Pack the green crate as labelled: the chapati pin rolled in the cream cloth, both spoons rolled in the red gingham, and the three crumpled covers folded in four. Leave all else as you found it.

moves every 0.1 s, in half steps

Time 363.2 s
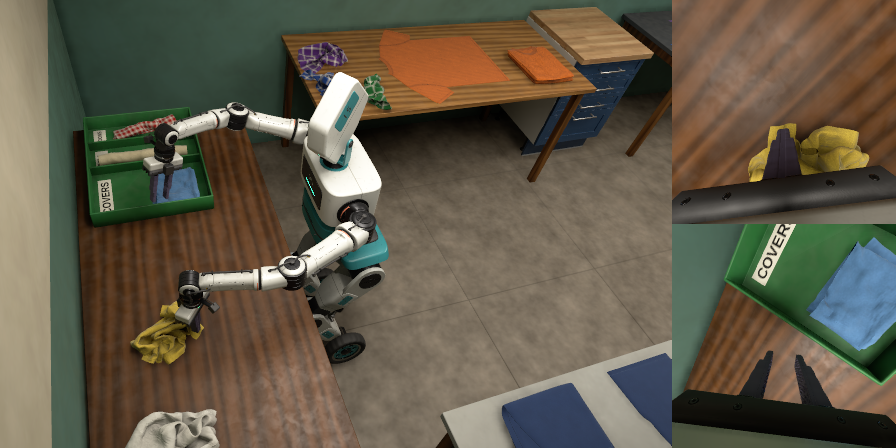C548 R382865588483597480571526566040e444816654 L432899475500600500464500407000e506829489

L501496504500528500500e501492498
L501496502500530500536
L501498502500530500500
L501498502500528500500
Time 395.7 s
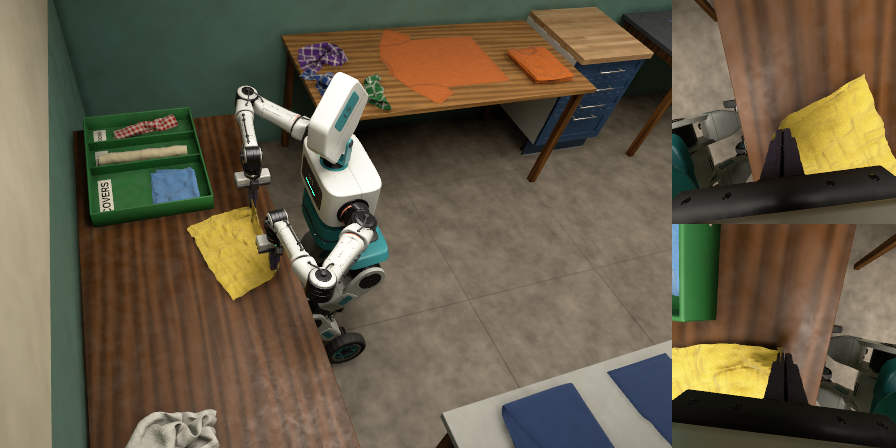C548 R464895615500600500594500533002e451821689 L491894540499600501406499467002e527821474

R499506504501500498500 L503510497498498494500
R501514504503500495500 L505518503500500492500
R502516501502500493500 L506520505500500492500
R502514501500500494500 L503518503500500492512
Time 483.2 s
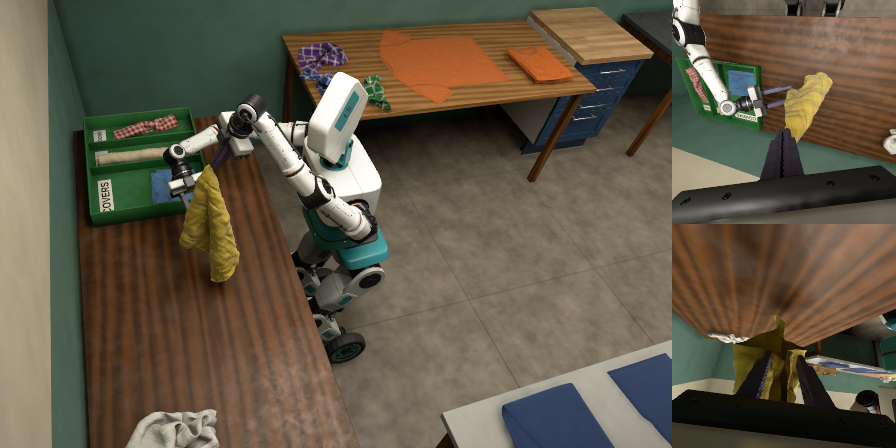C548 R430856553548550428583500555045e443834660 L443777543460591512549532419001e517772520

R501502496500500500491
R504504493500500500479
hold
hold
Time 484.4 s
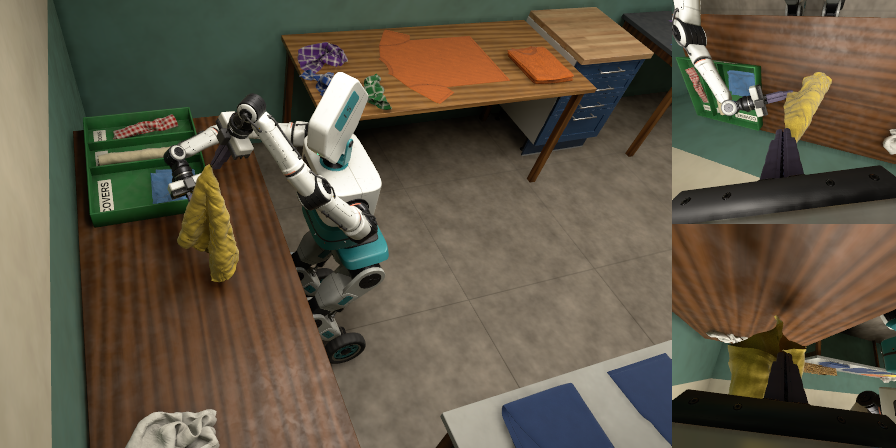C548 R431856552548550428583500555002e443835660 L443777543460591512549532419001e517772520

hold
hold
hold
hold
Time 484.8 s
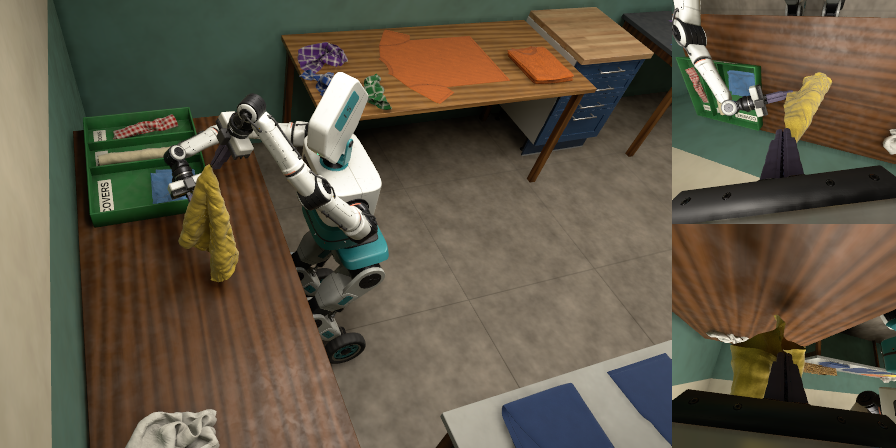C548 R431856552548550428583500555002e443835660 L443777543460591512549532419001e517772520

hold
hold
hold
hold
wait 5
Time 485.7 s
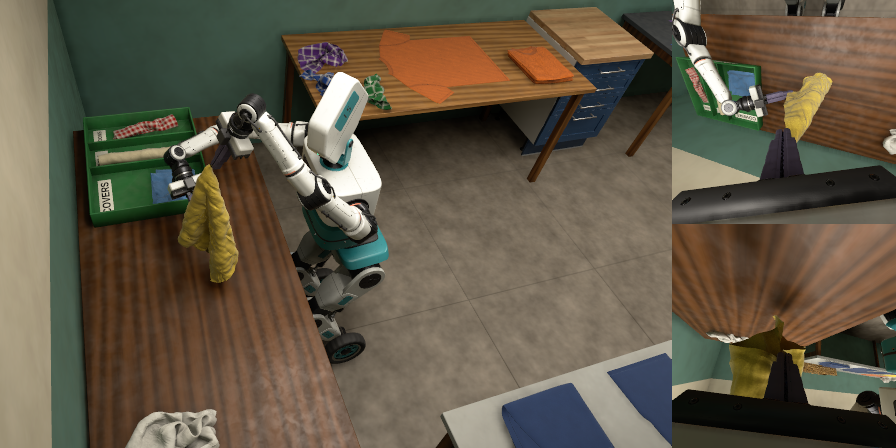C548 R431856552548550428583500555002e443835660 L443777543460591512549532419001e517772520

R488490516502504508500 L493502492498498507500
R477480534504508513500 L485504484498498513500
R476474539505508515500 L484506482498498515500
R476476539505506515500 L482506482498498515500
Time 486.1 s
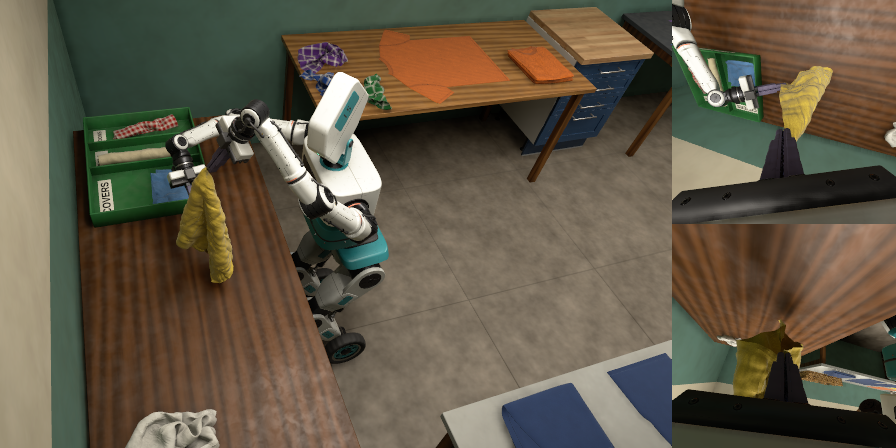C548 R426852559539556427586507551002e443831666 L440778540451587509548536420001e519774513

R474476539503506516500e507472538 L482506482498498515500
R472478540503508516500 L484504482498498515500
R474476539505508515500 L484504482496498516500
R474474537505508515500 L482506481496498516500
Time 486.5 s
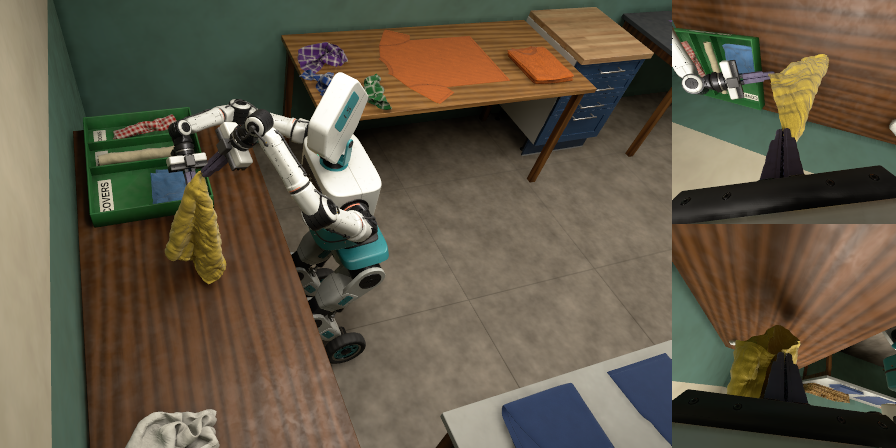C548 R420847568527562427587516546002e445826674 L436779535441580507545540420001e521778505

R468468533506510521500 L479508479494498514500
R463462528508512525500 L475510478493496511500
R460456525510512526500 L474512477490496509500
R460456525511512528500 L473512475491496511500
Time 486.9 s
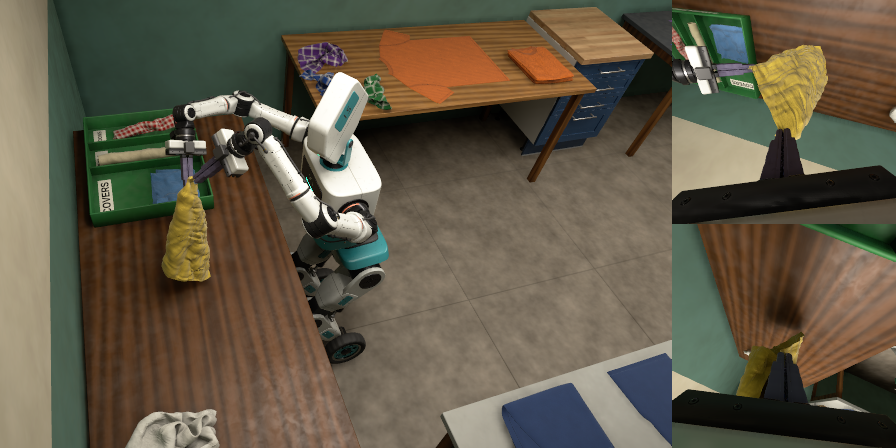C548 R412838574508570429587530540002e447819678 L430781531434575500543538418001e522780500

R461456524509512529500e512458513 L474510477491496511500e506506486
R462456526509512529500 L474510477490496509500e505504488
R458456527509514529500 L472510477489498512500e502508487
R458456525509514529500 L472512475489498512500
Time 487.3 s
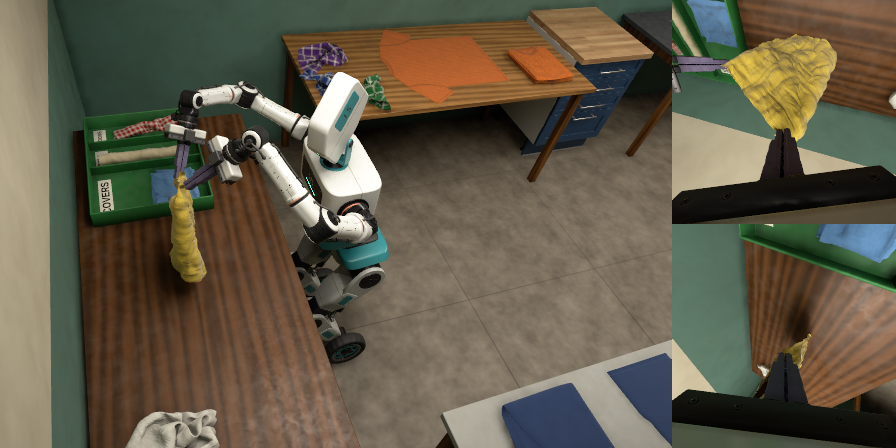C548 R403828580486574435582546534002e450810680 L424784525428569493542536417001e523782497

R460454525511512528500 L473512475491496511500
R461452524511512528500 L474510477490496509500
R463454516508516527500 L473510479490496507500
R464454505508518525500 L469512482491496505500
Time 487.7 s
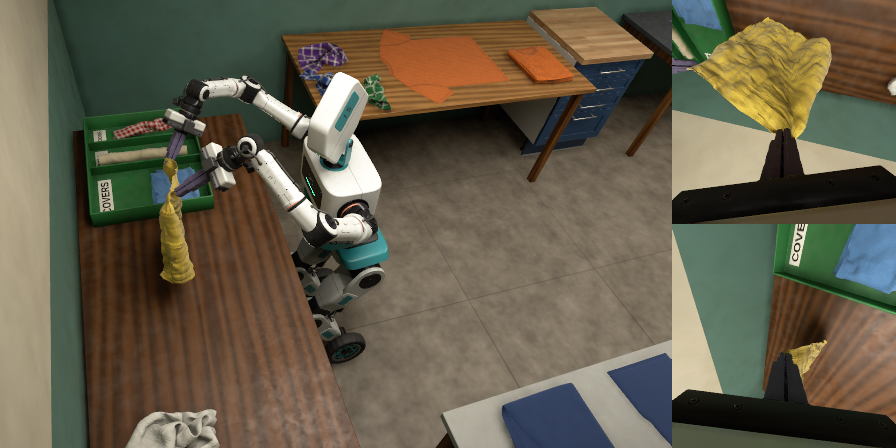C548 R395817584463574443575560529002e452804680 L418786520424563486543532416001e522785495

R462452499510520524500 L468514483493496504500
R462452499510520524500 L469514480493498504500
R464452498508520525500e511462476 L469514480490498503500
R465452500508520525500e513462475 L469514480490496503500
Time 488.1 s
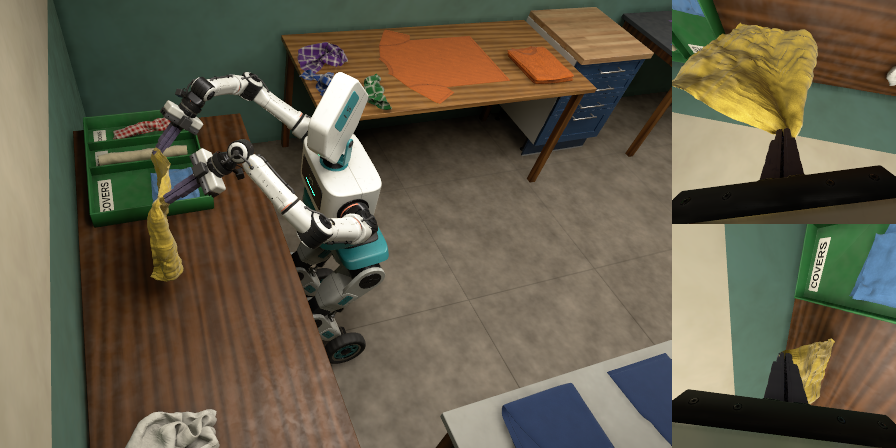C548 R386806584443569455567571523002e454796675 L411789516423561480544528415001e519786496

R465450500508520525500 L469512482491496505500
R465450500508518527500 L469512482491496505500
R466450500510518526500 L469512480491496505500
R469452501509518522500 L471512482492498502500
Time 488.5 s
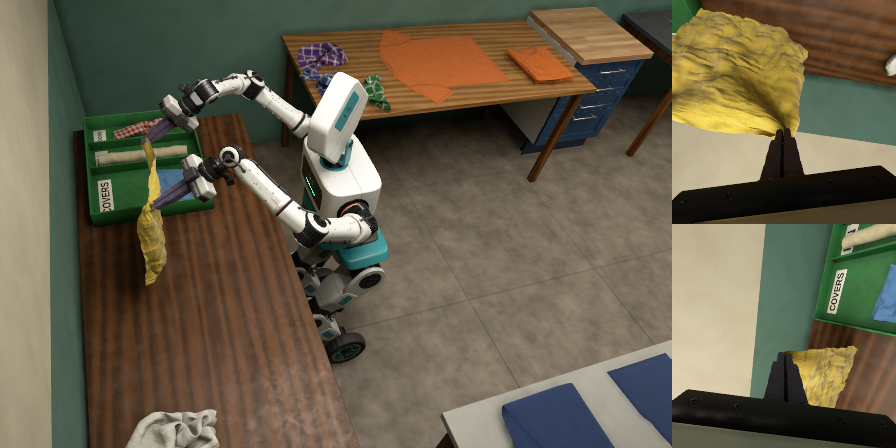C548 R379795584425559469555581520002e457789667 L404792512422557474546524414001e516788498

R481470500504512513500 L484508488496498501500
L495502497
R499500502 Le504496501
hold
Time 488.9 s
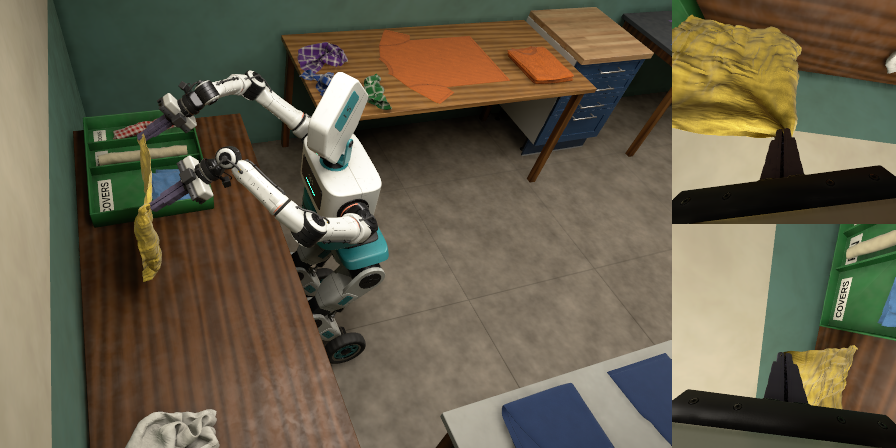C548 R377793584422556473553583518002e457787664 L403793511422556473547523415001e515788498

hold
hold
hold
hold
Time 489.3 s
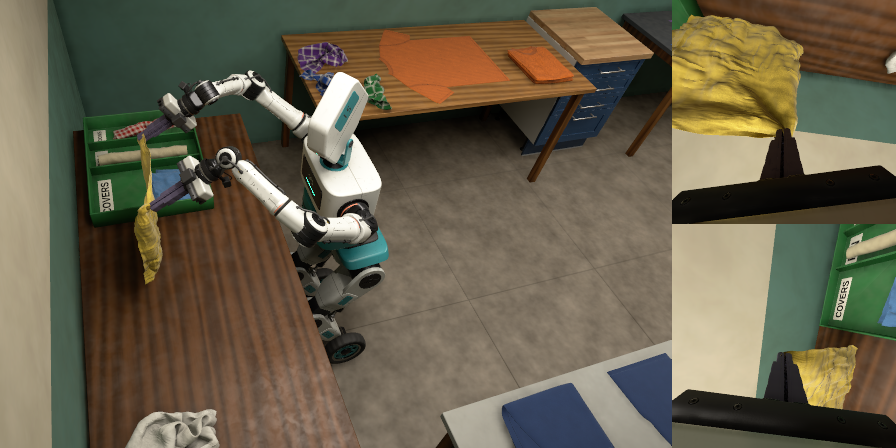C548 R377793584422556473553583519002e457787664 L403793511422556473547523415001e515788498

hold
hold
hold
hold
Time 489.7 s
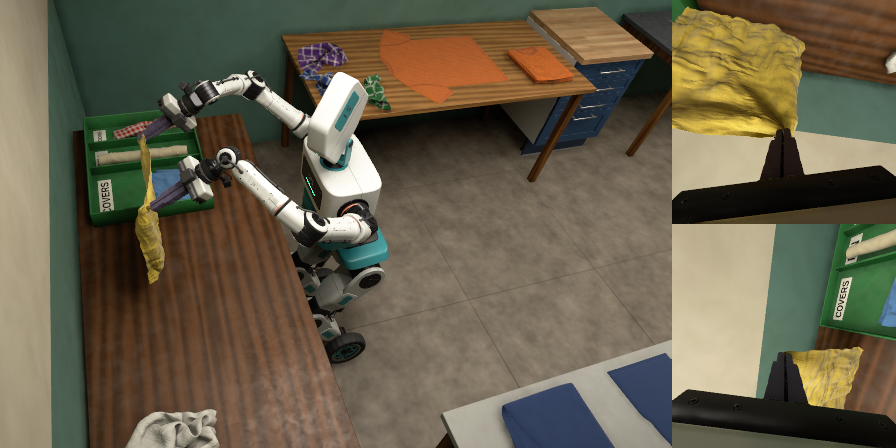C548 R377793584422556473553583519002e457787664 L403793511422556473547523415001e515788498

hold
hold
hold
hold
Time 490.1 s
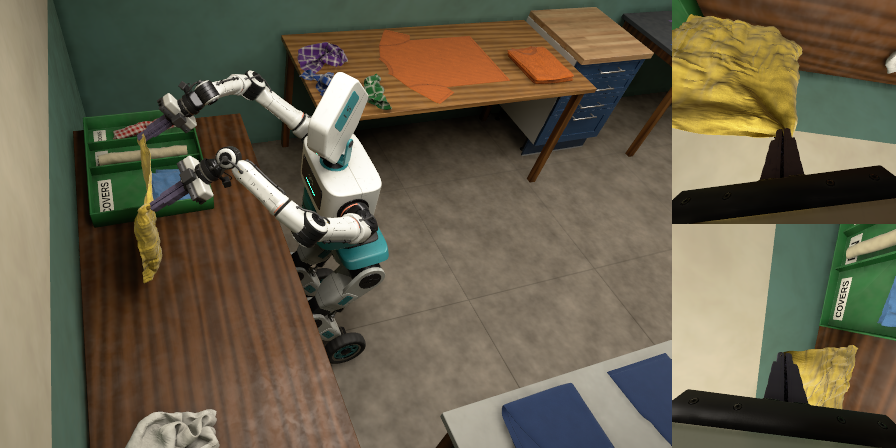C548 R377793584422556473553583519002e457787664 L403793511422556473547523415001e515788498

hold
hold
hold
hold
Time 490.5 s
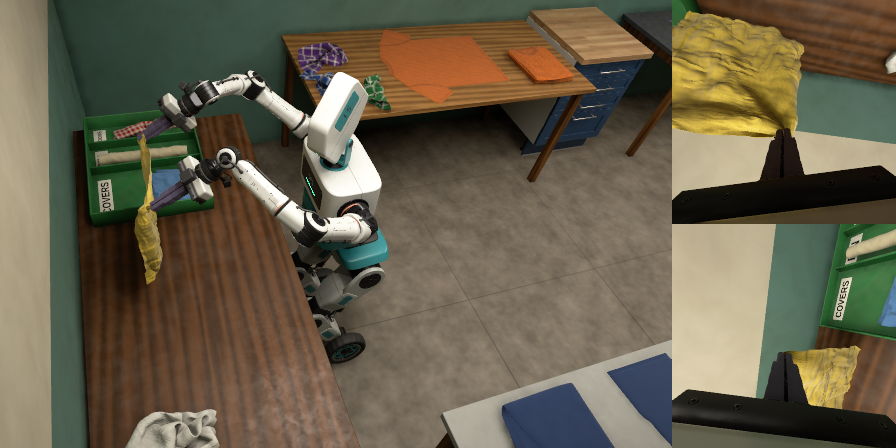C548 R377793584422556473553583519002e457787664 L403793511422556473547523415001e515788498

hold
hold
hold
hold
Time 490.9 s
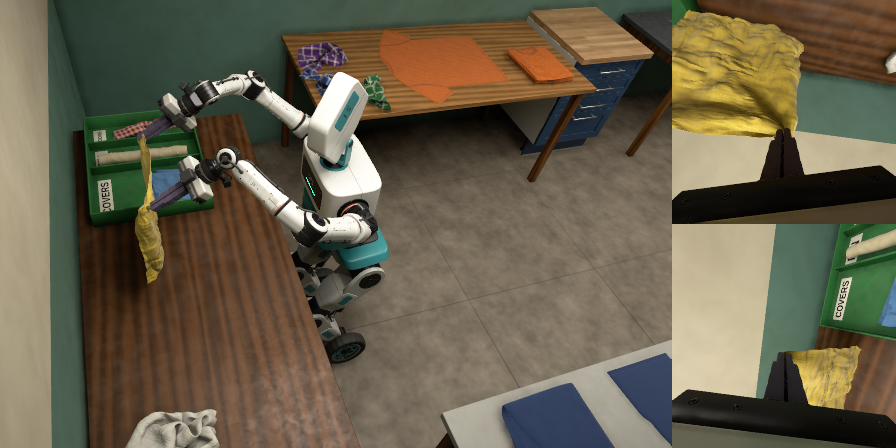C548 R377793584422556473553583519002e457787664 L403793511422556473547523415001e515788498

hold
hold
hold
hold
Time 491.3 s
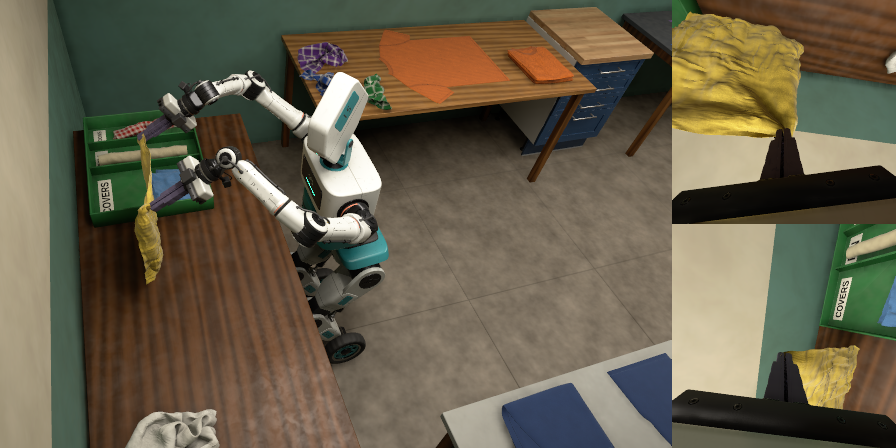C548 R377793584422556473553583519002e457787664 L403793511422556473547523415001e515788498

hold
hold
hold
R491512497 L490514495493504498500
R479526492501500502500 L480526489489508497500
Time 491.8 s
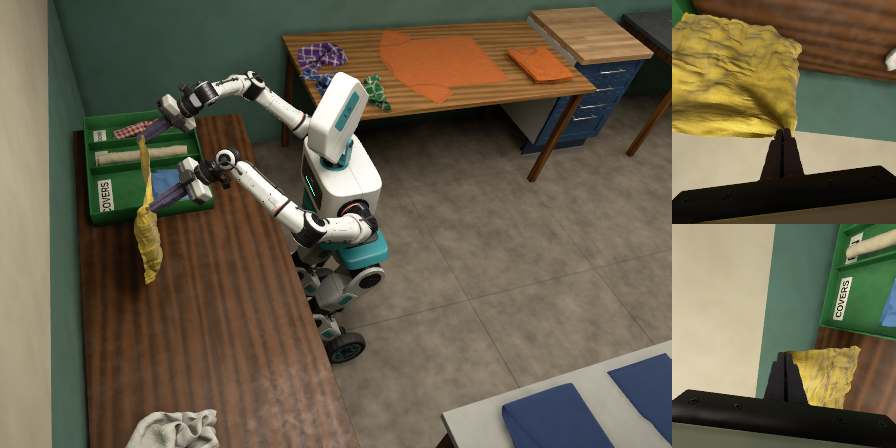C548 R376795584422556473553583519002e457788664 L401795510422556472545520413001e515789498

R472532490 L473532487488508495500
R474530491 L476530489488508495500
R477528492 L478528490489508497500
R479530492e494508494 L482530489489508497500
